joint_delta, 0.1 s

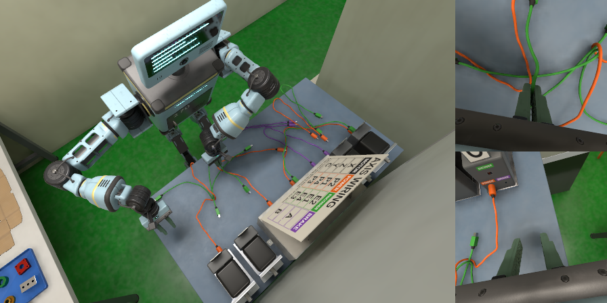R joints 113 83 -94 122 68 -65 44, 483 -407 157, 50 0 -87, 0 -100 0, 31. L joints 132 -3 -117 107 95 -61 106, 370 -59 90, 12 0 -99, 0 -100 0, 5. Torso joints 439. Base. Camera 805 -272 1198, -37 23 -90, 64 76 -7

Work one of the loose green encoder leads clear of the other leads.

L489484483522466514548495 B500500500
